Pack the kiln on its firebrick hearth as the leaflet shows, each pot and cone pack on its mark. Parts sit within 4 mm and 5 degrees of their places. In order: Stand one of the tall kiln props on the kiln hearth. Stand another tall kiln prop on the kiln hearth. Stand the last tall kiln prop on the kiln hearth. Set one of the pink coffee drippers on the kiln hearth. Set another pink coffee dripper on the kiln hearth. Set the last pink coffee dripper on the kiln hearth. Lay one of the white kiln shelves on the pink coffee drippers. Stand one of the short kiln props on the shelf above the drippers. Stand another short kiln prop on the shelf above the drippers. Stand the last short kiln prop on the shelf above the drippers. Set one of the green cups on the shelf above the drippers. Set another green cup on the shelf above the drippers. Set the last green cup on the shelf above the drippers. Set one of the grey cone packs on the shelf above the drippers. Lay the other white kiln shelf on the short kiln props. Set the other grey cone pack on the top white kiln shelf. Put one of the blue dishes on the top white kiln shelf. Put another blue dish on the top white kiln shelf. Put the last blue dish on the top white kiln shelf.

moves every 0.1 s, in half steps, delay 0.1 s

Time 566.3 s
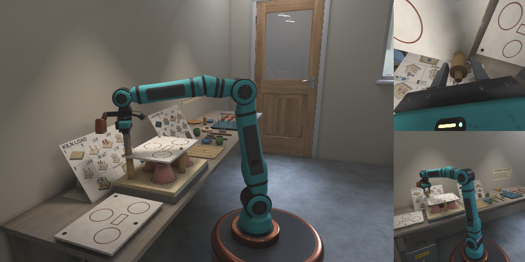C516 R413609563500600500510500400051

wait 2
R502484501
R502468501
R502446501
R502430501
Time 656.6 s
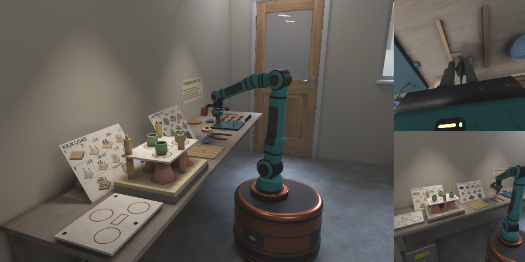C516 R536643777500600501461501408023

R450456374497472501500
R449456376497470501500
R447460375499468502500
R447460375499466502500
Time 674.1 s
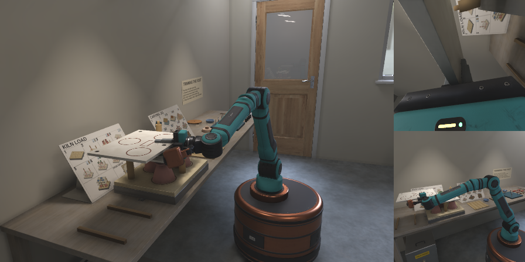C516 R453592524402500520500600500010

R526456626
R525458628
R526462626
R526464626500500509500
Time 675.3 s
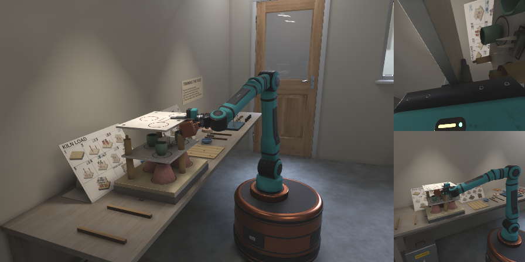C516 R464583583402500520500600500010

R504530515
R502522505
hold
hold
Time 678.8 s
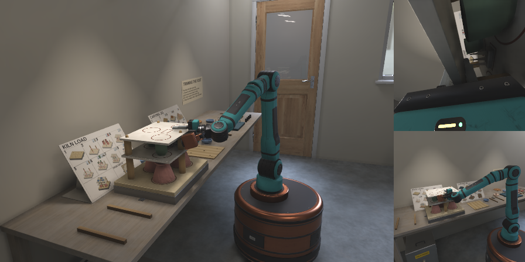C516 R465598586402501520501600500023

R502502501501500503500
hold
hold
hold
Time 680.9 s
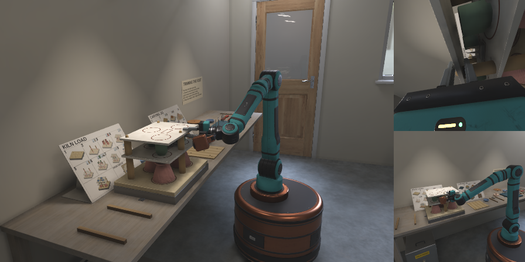C516 R480599583402500520500600500023

R575458514499500497500
R558436537
R537416563499500493500
R518408585498500490540
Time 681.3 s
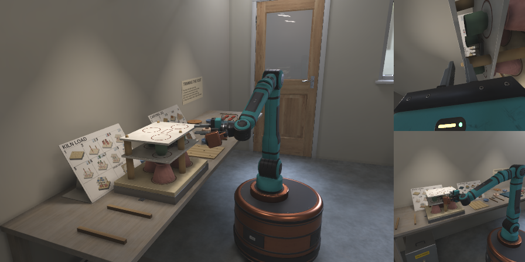C516 R494594584402500520501600500023

R498416602495500487540
R478432615494500484540
R463456621494500480535
R450476625495500478500
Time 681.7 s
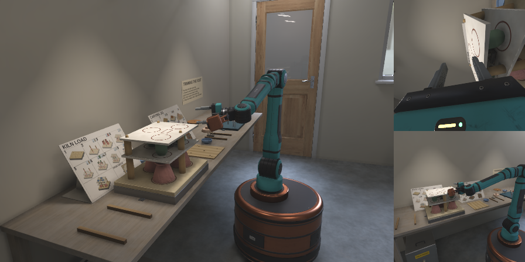C516 R494580599402507519507600498067

R443498626495500473500
R439512624493502473500
R438526621493502468500
R440534622491502467500
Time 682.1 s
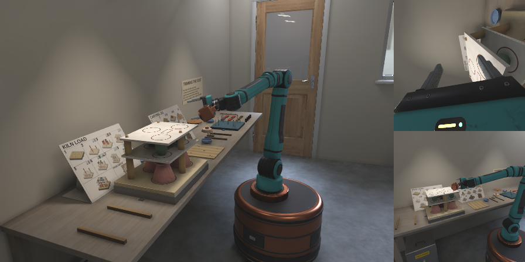C516 R485579620404522519522598495084

R445542622492500465500
R450544625489500466500
R459546624491500467500
R468548628491502467500
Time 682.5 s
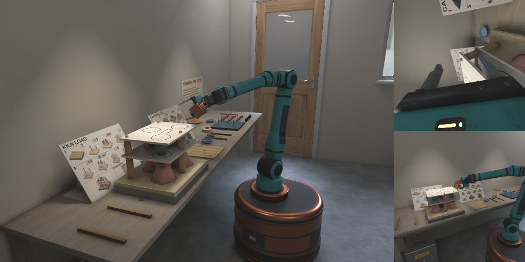C516 R475585640411541518540591491084

R479548629492502465500
R491548632492502465500
R501548632492502465500
R512546633492502465500
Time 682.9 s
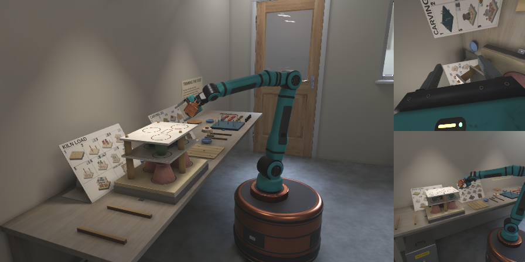C516 R470594662421559516557581486084

R524546632492502465500
R534544629492502465500
R542544629493502466500
R550544628494502464500
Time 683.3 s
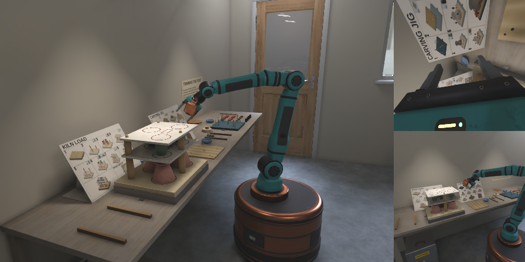C516 R472602684434574512572567481084

R557544627494502464500
R562542625492502464500
R565542622494504464500
R568542621494504464500
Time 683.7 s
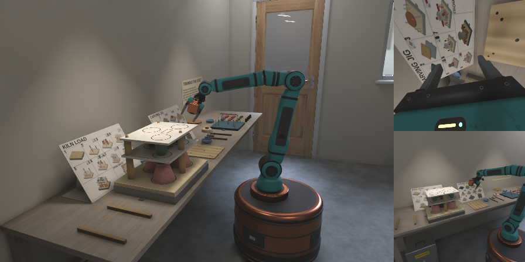C516 R481610706450586509583551479084

R568542621494504464500
R569542619492502464500
R571542620494502464500
R571544620494502464500
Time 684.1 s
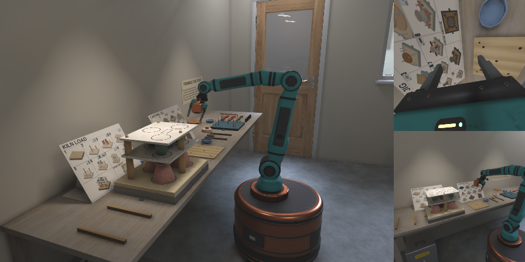C516 R492617726467594506591533476084

R572544618495502467500
R572544618496502470500
R572544618496502474500
R570544617499502478500
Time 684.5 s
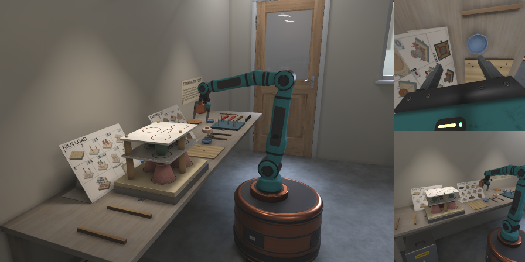C516 R503624746485599502595515474084

R568546616499502482500
R566550611500502485500
R558552599499502487500
R550556584
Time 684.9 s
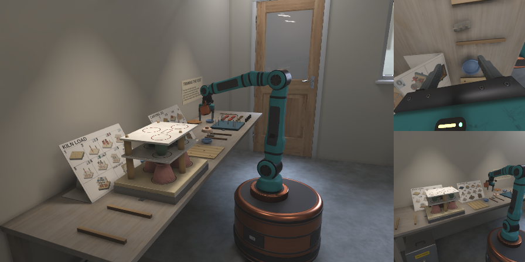C516 R514632766495600500596505473084

R535558562
R526558540502500496500
R514548522
R507536508
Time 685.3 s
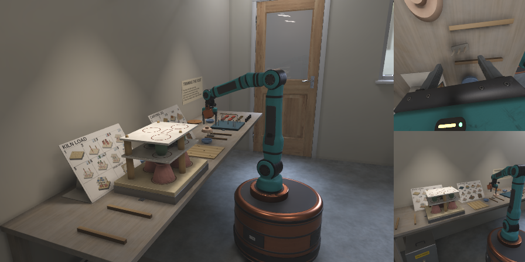C516 R521642778499600499596501473084

R504522502
hold
hold
hold
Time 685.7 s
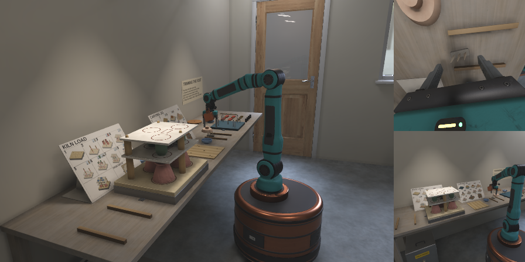C516 R522647779500600500596500473084

hold
hold
R500498496
hold
R500498496
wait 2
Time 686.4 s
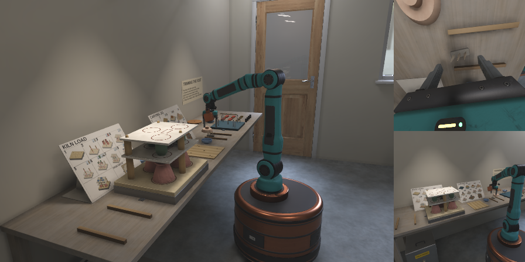C516 R521647779500600500596500473084

R502510496
R502524495
R502546495
R503560497
R503566499
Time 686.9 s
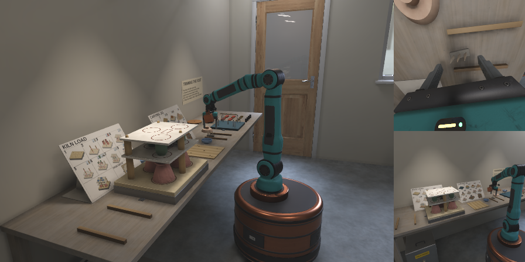C516 R521651778500600500596500473084

R503562499
R501550498
R501538498
hold
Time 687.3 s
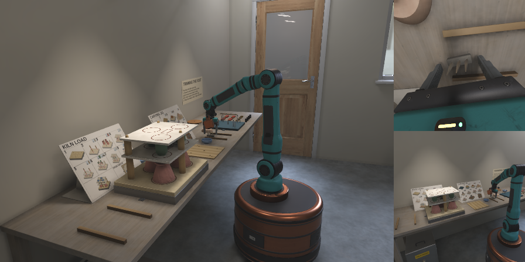C516 R521662778500600500596500473084

hold
hold
R503498499500500500460
R501498498500500500460
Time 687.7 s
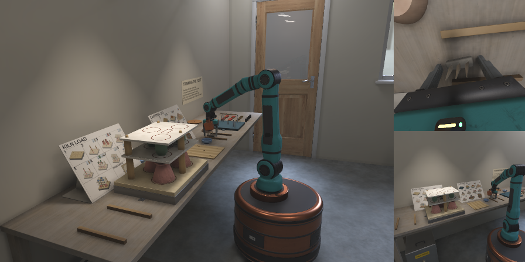C516 R521664778500600500596500473084

R501498498500500500460
R501498498500500500460
R503498499500500500490
R503498499500500500490
R503498499500500500490
hold
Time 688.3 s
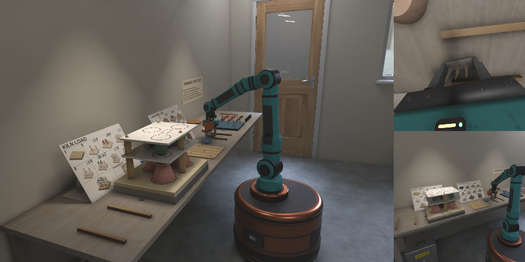C516 R521665778500600500596500473059

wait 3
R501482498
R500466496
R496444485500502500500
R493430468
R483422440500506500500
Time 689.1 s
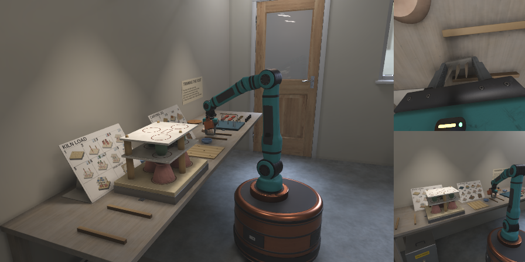C516 R521660778500600500596500473059

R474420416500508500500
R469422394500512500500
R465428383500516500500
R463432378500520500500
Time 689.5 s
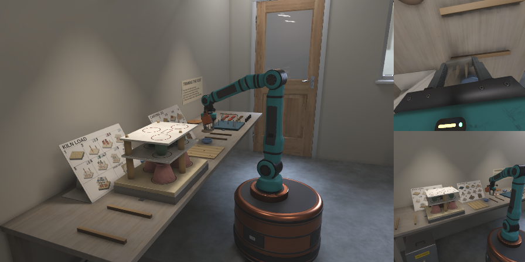C516 R517648766500600500595500469059

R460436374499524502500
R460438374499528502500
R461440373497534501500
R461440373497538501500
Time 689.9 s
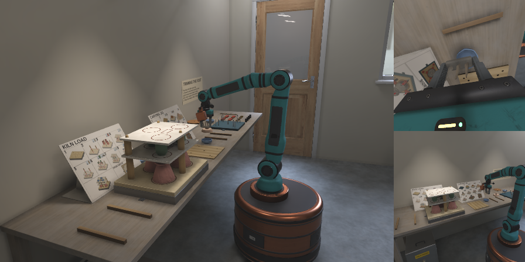C516 R511637746500600501590500456060

R459442372497540501500
R459442372499540502500
R461444373499540502500
R459444372499540502500
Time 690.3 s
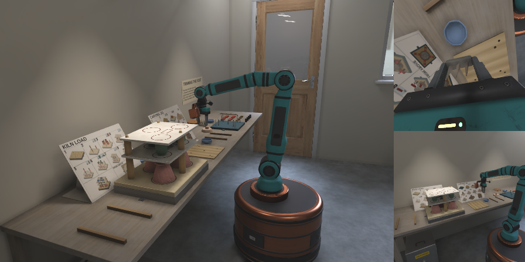C516 R504627725500600501578500437059

R459444372497540501500
R459444372497542501500
R459446372498542499500
R459446372498542499500
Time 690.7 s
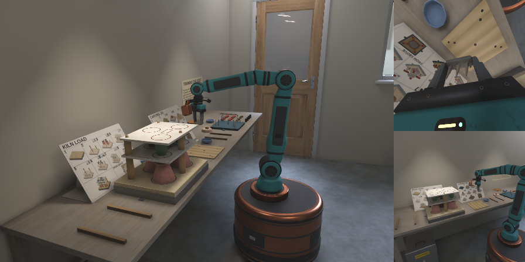C516 R497618703500600501561501421059

R459446372498540499500
R460446370497540501500
R460446370499542502500
R460446370499542502500
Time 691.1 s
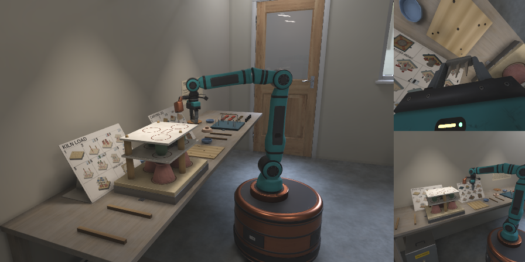C516 R490609682500600501541500409059

R458448371500542500500
R458448371498540499500
R459448372498540499500
R459450372497540501500
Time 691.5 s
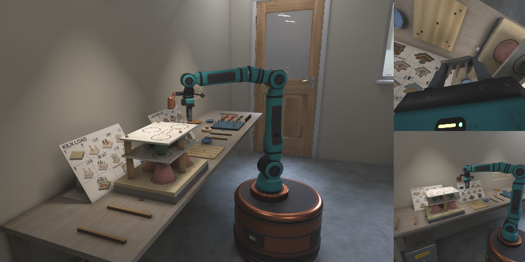C516 R483600660500600501518501402059

R460450370499542502500
R458454369499542502500
R458458369498540499500
R458462369498536499500
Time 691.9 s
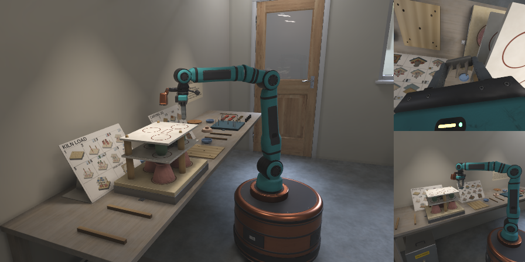C516 R476592639500600501494501400059

R458466369498534499500
R459468367500530500500
R458470369500526500500
R458474369500520500500
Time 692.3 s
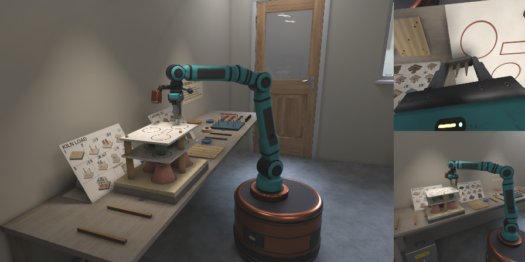C516 R469587616500600501473501404059

R459480374497516501500
R463490382497512501500
R469502398497510501500
R477522424
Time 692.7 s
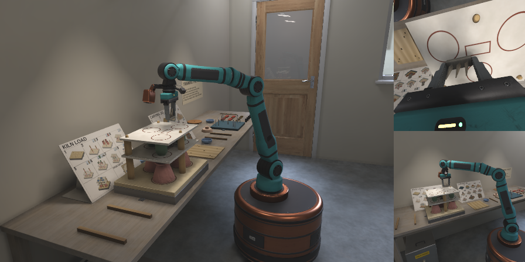C516 R462583594500600500463500407059

R486536450
R492540474
R498534490
R501520498500500500500
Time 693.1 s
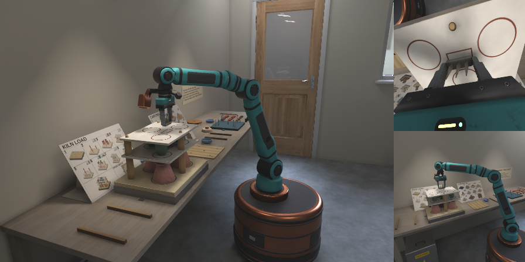C516 R458588583500600500461500408059

R502508501
hold
hold
hold
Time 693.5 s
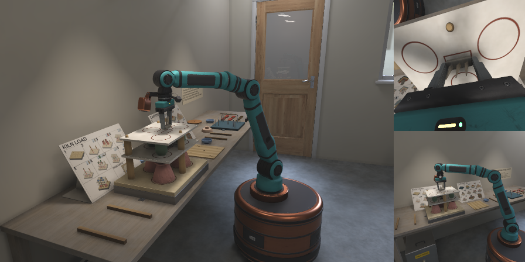C516 R458591583500600500461500408059

hold
hold
R503496503
R504496506
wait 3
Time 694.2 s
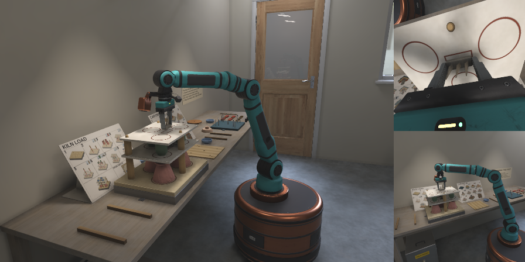C516 R458591583500600500461500408059

hold
R501504503498500499500
R501512503496498498500
R501516503495498498500
R503514503
R503512503
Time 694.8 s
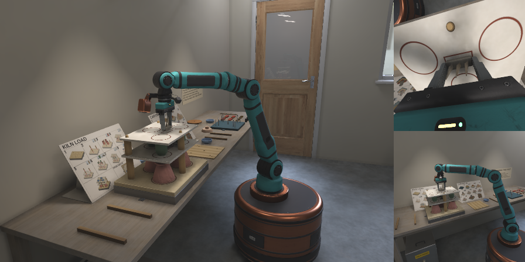C516 R458593583501600499461499408059

R504510502
hold
R502500501500500500518
hold
